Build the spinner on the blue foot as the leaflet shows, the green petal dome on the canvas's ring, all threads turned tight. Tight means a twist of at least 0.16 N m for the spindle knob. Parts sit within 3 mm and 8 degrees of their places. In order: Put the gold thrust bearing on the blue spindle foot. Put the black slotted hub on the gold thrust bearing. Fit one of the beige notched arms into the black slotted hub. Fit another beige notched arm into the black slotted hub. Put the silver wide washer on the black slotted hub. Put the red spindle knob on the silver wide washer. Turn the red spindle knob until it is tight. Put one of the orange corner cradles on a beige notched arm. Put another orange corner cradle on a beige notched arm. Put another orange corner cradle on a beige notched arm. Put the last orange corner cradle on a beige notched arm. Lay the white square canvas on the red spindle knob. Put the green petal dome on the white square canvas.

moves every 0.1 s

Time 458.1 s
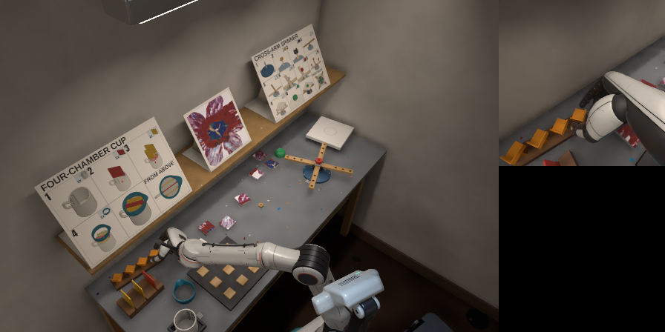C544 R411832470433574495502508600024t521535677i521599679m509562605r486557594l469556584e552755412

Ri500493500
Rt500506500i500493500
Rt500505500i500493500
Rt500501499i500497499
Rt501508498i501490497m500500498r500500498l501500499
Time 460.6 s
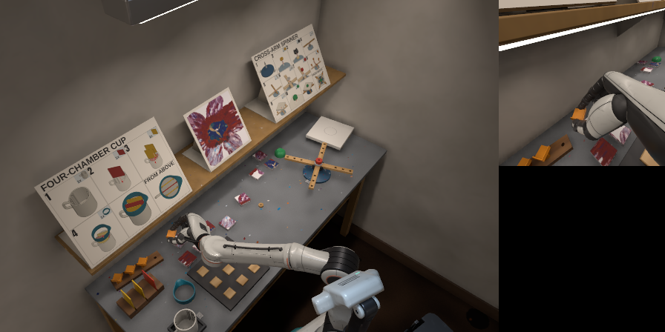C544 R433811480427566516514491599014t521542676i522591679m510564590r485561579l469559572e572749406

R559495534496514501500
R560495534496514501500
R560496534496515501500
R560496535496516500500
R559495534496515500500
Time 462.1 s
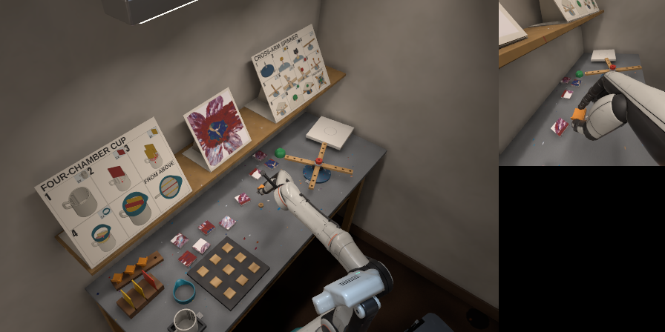C544 R522805537445576535557504582014t521542676i522591679m510564589r485561579l469559572e591748395

R557494538497503494500t503518495m500500499
R558494539497503493500
R558496538498503494500
R561498538499505495500
R561504535500510498500
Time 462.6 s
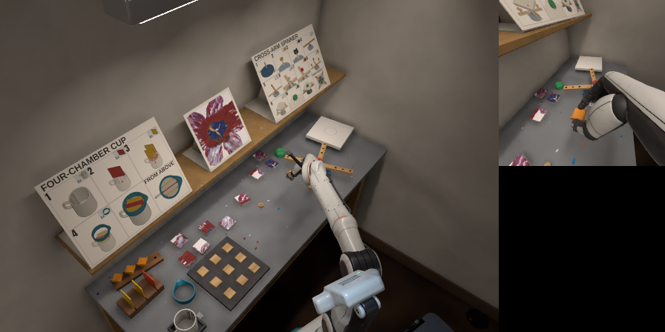C544 R550803556454582533561502579014t522542676i522591679m510564589r485561579l469559572e586747406

R561512530502517502500
R553519522504521506500
R545522514505523508500
R531519507505520507500
R518514503504515505500
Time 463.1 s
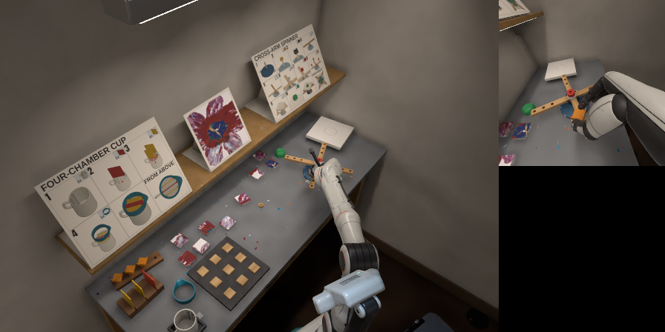C544 R577812569459575551583508555014t522542676i522591679m510564589r485561579l469559572e586748412

R507508500502509502500
hold
hold
hold
hold
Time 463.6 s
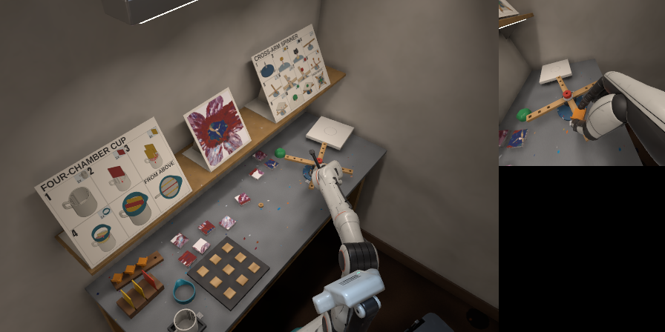C544 R579814569462574556587508548014t522542676i522591679m510564589r485561579l469559572e586748413

hold
R500501499
hold
hold
hold
R499502499500501499500
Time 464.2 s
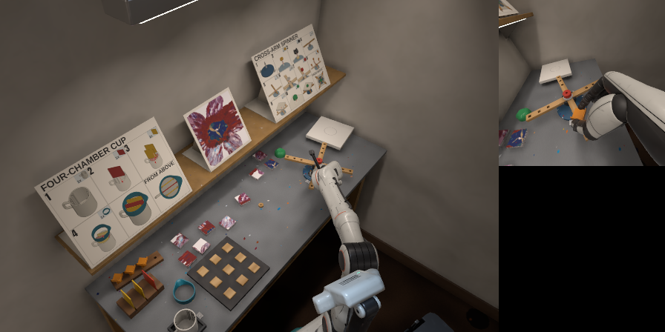C544 R579814569462574556587508548014t522542676i522591679m510564589r485561579l469559572e586748413

R498504498500502498500
R498506498
R499506499500501499500
R499506499
R499506499
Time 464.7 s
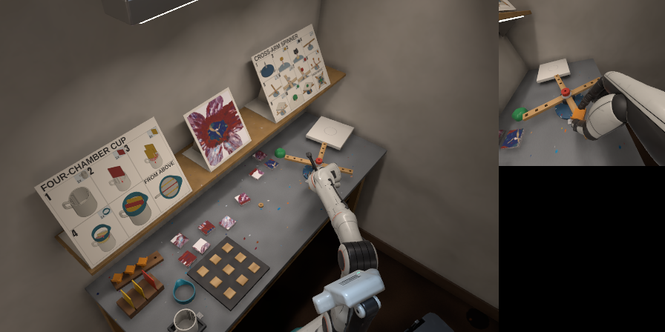C544 R578818568465575556588506546014t522542676i522591679m510564589r485561579l469559572e586748413

R500505499
R500504499
hold
hold
R501499500
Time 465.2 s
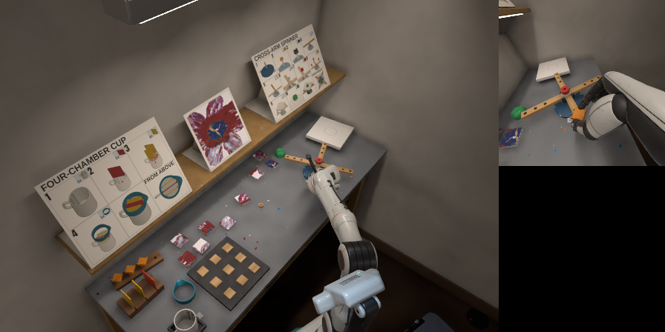C544 R578819568465575556588506546014t522542676i522591679m510564589r485561579l469559572e586748414

hold
hold
hold
R504500498499496500500
R509500498499492500500
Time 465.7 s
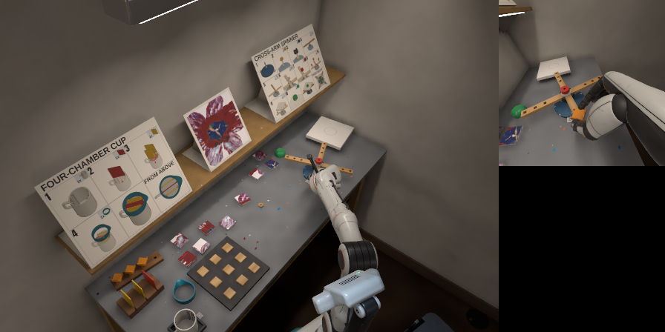C544 R579820568464575555587507548014t522542676i522591679m510564589r485561579l469559572e586748414

R513499498500490500500
R514499497500489500500
R515499497500489500500
R515499499500489500500
R515500500500489500500
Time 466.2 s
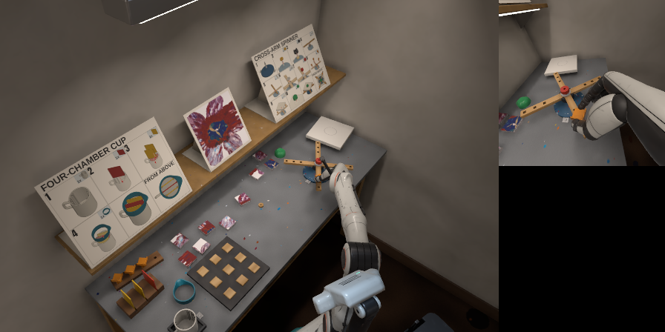C544 R585820567454576546576507565014t522542676i522591679m510564589r485561579l469559572e588748413

R514500500500489500500
R514499501501489500500
R514499502501488500500
R515500503500488501500
R516499504500487501500
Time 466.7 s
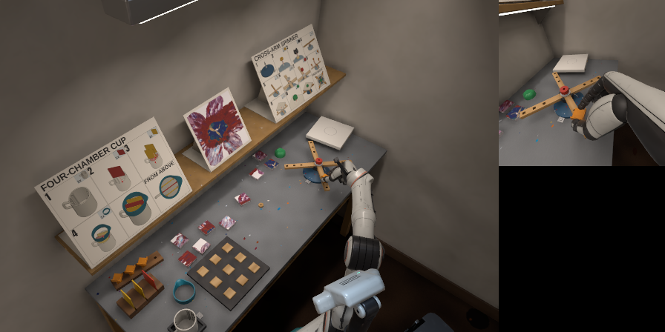C544 R593820568443575534558507581014t522542676i522591679m510564589r485561579l469559572e591749418

R518499505500484500500
R520499507501481500500
R521499510501480501500t500518495i502479493
R521499512501480501500
R520500513500480500500
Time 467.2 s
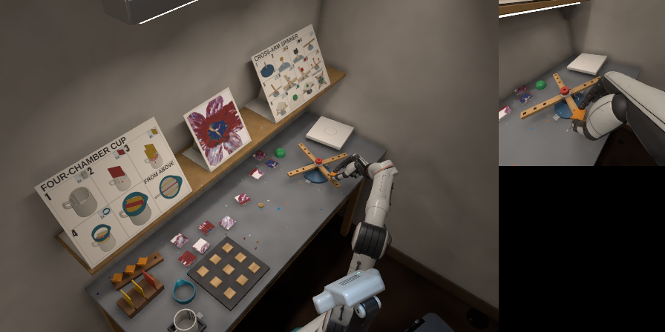C544 R604819573435575512526506596014t522542676i521590678m510564589r485561579l469559572e600755435

R519501514500481500500
R516500515500482501500
R514500515500482501500
R512500513500485501500
R508500510500489501500
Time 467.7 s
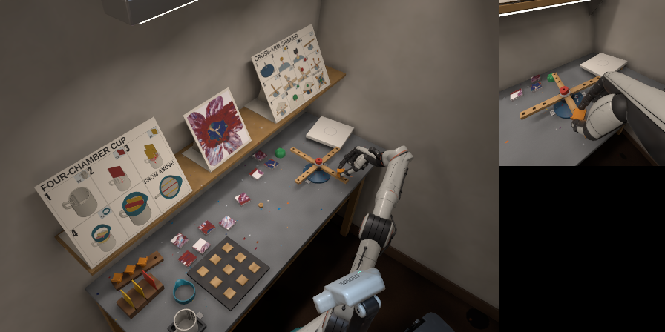C544 R611819580435575491494507600014t521542676i521590678m510564589r485561579l469559572e614773457

R504500505501493501500
hold
R500499499500500500500
hold
hold
Rt501514497i502485496
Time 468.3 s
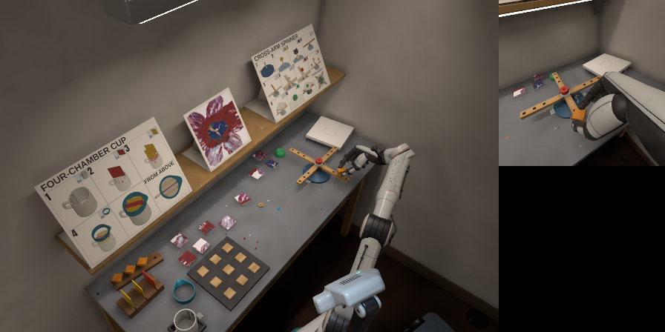C544 R612820580435575488489506599014t521542676i521590678m510564589r485561579l469559572e617778462

Rt501505499i501495499
R500498499t500499500i500501500
Ri500501500
Rt500498500i500501500
Rt500498500i500502500
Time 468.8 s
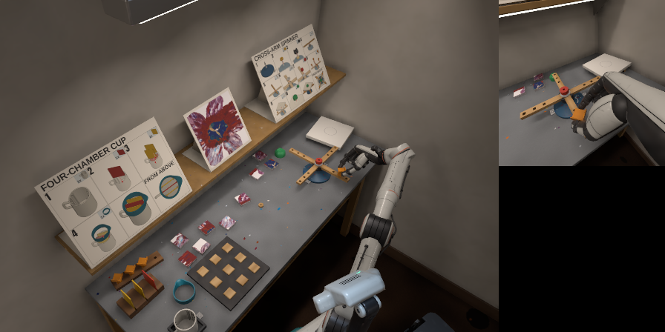C544 R612819580435575488490506599018t521539677i521593679m510564589r485561579l469559572e617778462

Rt500495500i500506500m500499502r500499502l500499502
Rt500494500i500507500m500500503
Rt500496500m499500510r500497508l501497507
Rm499501510r500498505l501499504
Rm500500509r501496506l502498507
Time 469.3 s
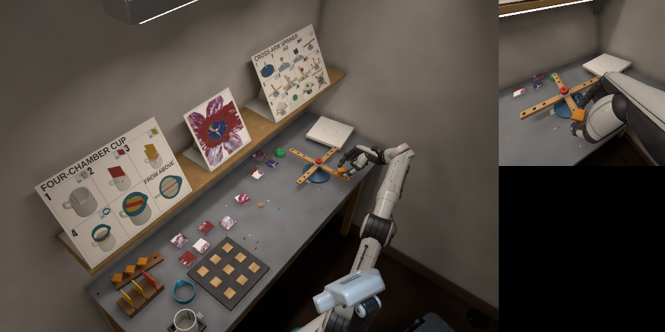C544 R612819580435575488490506599027t521533677i522600679m509563598r485558586l469557578e617778462

Ri500499499m500500503r501498505l501499506
Rm500500503r500498504
Rm500500503r500500503
R500497499r500501502l501500501
R500492499m500499502r500501502
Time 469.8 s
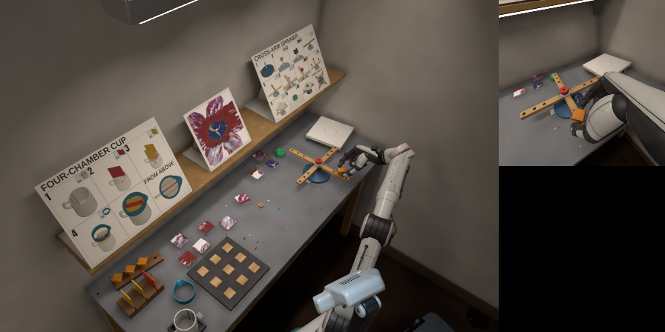C544 R612819581435575488490506599027t521533677i522600678m509563604r486556592l470556584e617778462

R499487499m500499502
R499483500499500498500r500501501
R498481501497500497500
R497480502496500496500
R497481503496500496500
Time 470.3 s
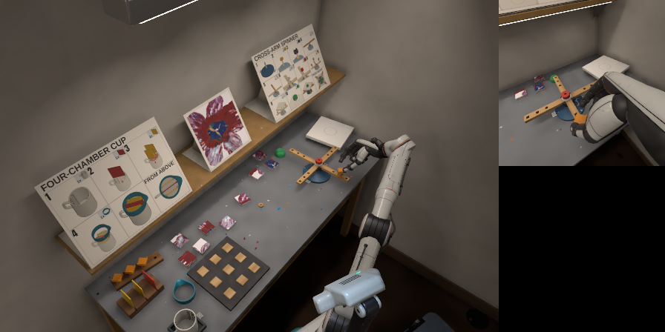C544 R612811581438577486490510599026t521533677i522600678m509562605r486557593l470555584e617782465

R494482500496500496500
R487488495497500497500
R479491489498501499500
R474495485498502499500
R473497483499503500500
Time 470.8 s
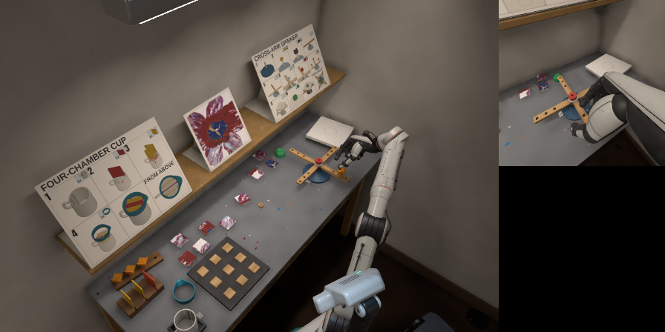C544 R604805578441579483493516598026t521533677i522600678m509562605r486557593l470555584e612777462

R471499482499503500500
R463499477499504499500
R454498472498505499500
R447497468498505499500
R445499467498506500500
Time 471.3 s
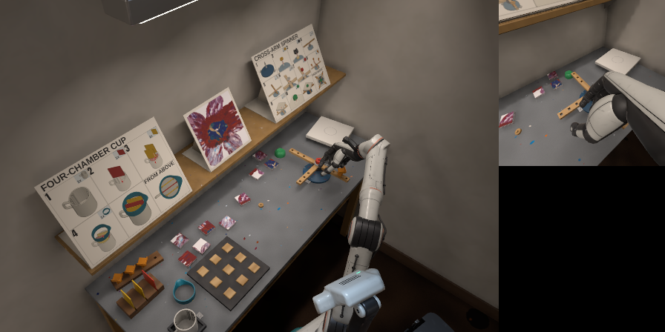C544 R582805565439578485501519598026t521533677i522600678m509562605r486557593l470555584e598758441

R441499465497506500500
R439498464497506499500
R441498465497506499500
R441499465497506500500
R441499465497505500500
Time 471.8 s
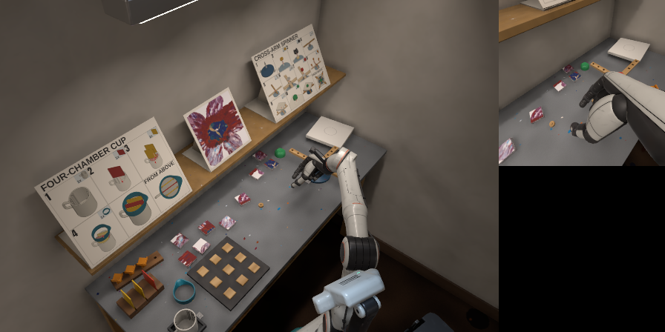C544 R553805548438578489512524596026t521533677i522600678m509562605r486557593l470555584e587749416

R440499465497505500500
R441499465497506500500
R441499465497506500500
R441498466498506500500
R441499466497506501500
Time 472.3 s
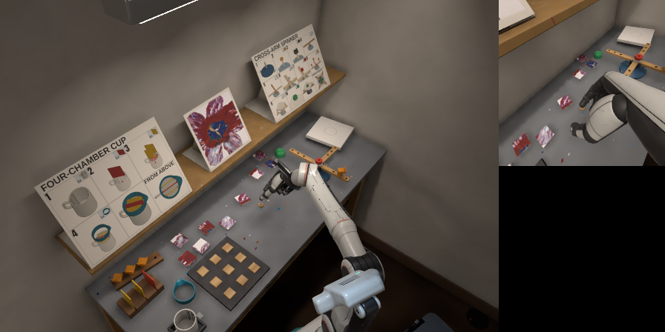C544 R516805527437577494525528593026t521533677i522600678m509562605r486557593l470555584e587747401

R441499466497505501500
R441499465497505501500
R439499465497505501500
R437501464497505502500
R435504464498502504500
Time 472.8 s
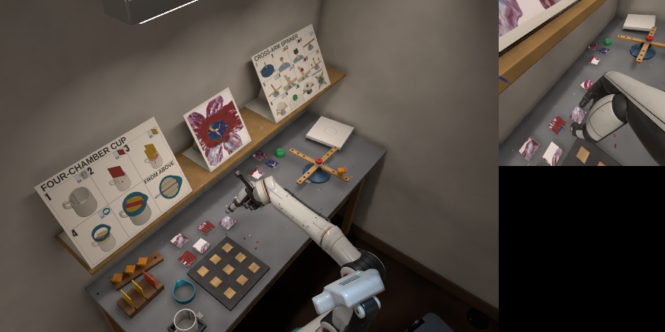C544 R483805508436577497535532588026t521533677i522600678m509562605r486557593l470555584e587747402

R434507464499497507500
R436511466501492509500
R437514468503488512500
R437517469504486514500
R438519469506485514500
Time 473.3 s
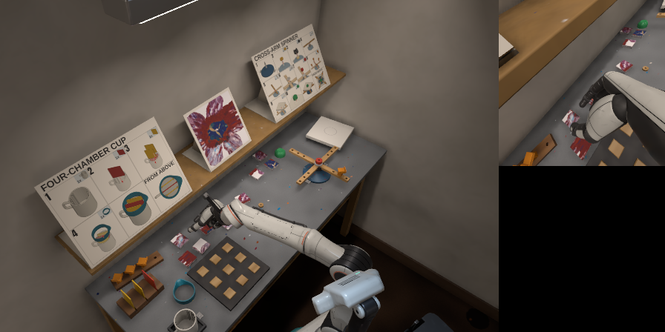C544 R450810490427568491519533592026t521533677i522600678m509562605r486557593l470555584e579748407

R437520468507486511500
R438520467507490507500
R443518467508494504500
R451516469507497501500
R459513474506499499500
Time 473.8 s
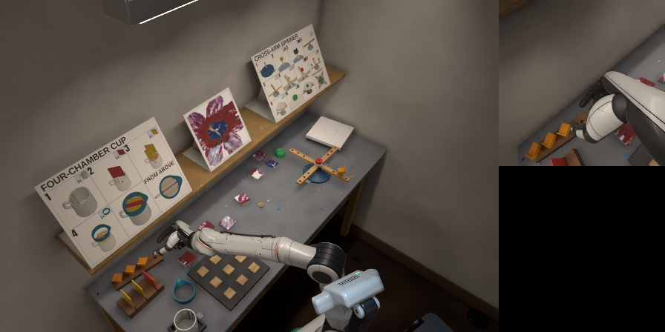C544 R416821470422561484497521598026t521533677i522600678m509562605r486557593l470555584e561752411

R466511479506501497500
R475508484505501497500
R484504489503501499500
R493501495502501500500
hold
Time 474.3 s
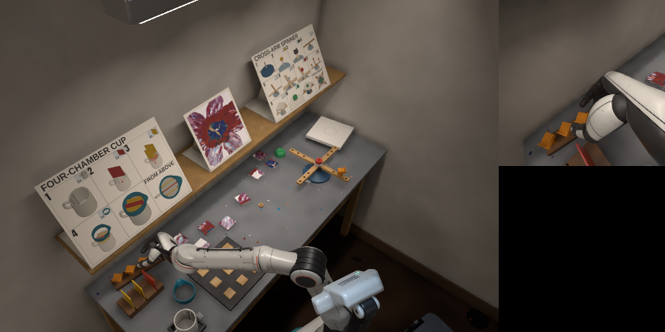C544 R401826461425565490499513599026t521533677i522600678m509562605r486557593l470555584e550756410

R501500500
hold
hold
hold
hold
R502498501
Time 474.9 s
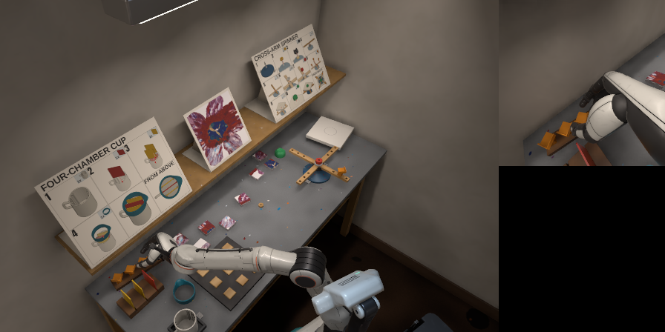C544 R401827461425565491499512599026t521533677i522600678m509562605r486557593l470555584e550756410

hold
R502498501
hold
hold
R501502499
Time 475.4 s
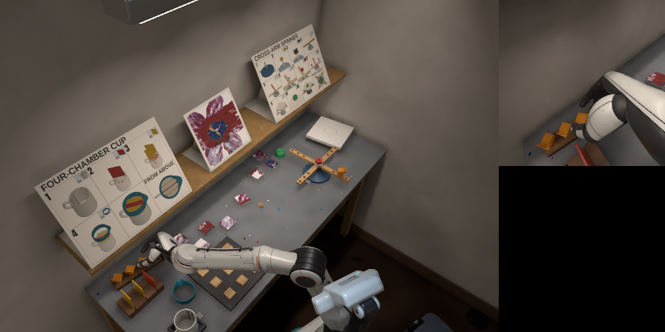C544 R401826461425565491499512599026t521533677i522600678m509562605r486557593l470555584e550756410

R501506499
R500510499499500500500
R500511500
R501509500
R501506500
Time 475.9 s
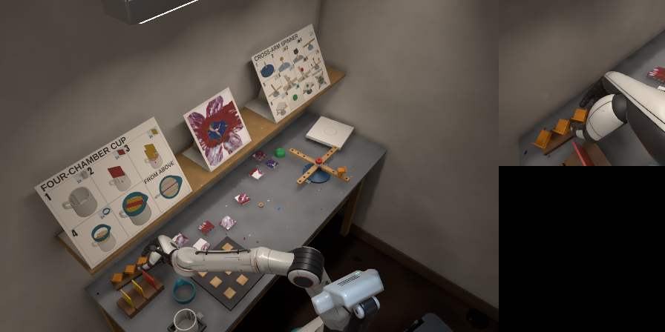C544 R401832461425565490499513599026t521533677i522600678m509562605r486557593l470555584e549757411

R501503499
hold
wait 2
Rt500505500i500496500
hold
Rt500505500
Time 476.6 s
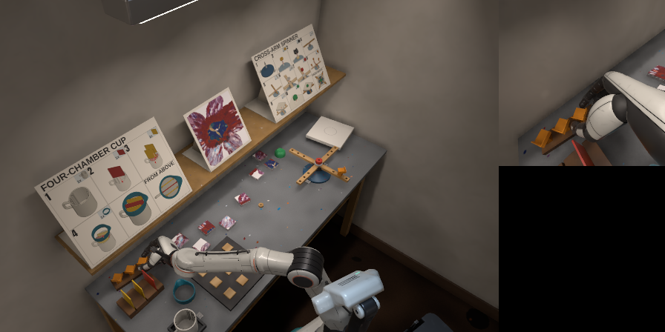C544 R401833461425565490499513599021t521537677i522597678m509562605r486557593l470555584e548757411

Rt500504500i500496500
Rt500504500
Rt500504500i500496500
Rt499500500i499500500
Rt500506498i500494498m500500499r499500499l500500499
